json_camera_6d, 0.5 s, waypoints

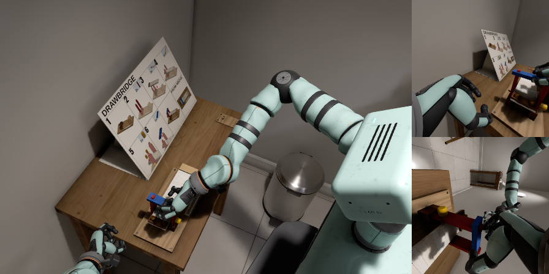R -120 186 1004, -75 14 65, -40 69 -60, 31, tips 13 9 91, 13 69 91, 6 37 62. L -231 271 963, 54 11 84, 58 67 -46, 11, tips 15 -23 90, 14 -56 92, 5 -37 62. Base. Camera 1842, 8 -63 -78
{"right": {"position": [-0.120, 0.186, 1.004], "rotation": [0.532, 0.711, 0.459, -0.401, 0.690, -0.603], "gripper": 0.031, "thumb": [0.013, 0.009, 0.091], "index": [0.013, 0.069, 0.091], "middle": [0.006, 0.037, 0.062]}, "left": {"position": [-0.231, 0.271, 0.963], "rotation": [0.611, -0.732, -0.303, 0.579, 0.674, -0.459], "gripper": 0.011, "thumb": [0.015, -0.023, 0.090], "index": [0.014, -0.056, 0.092], "middle": [0.005, -0.037, 0.062]}, "base": [0.000, 0.000, 0.000]}

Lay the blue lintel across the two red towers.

{"right": {"position": [-0.046, 0.165, 0.972], "rotation": [0.530, 0.707, 0.469, -0.393, 0.695, -0.602], "gripper": 0.031, "thumb": [0.013, 0.009, 0.091], "index": [0.013, 0.069, 0.091], "middle": [0.006, 0.037, 0.062]}, "left": {"position": [-0.231, 0.271, 0.963], "rotation": [0.611, -0.731, -0.302, 0.579, 0.674, -0.459], "gripper": 0.011, "thumb": [0.015, -0.023, 0.090], "index": [0.014, -0.056, 0.092], "middle": [0.005, -0.037, 0.062]}, "base": [0.000, 0.000, 0.000]}
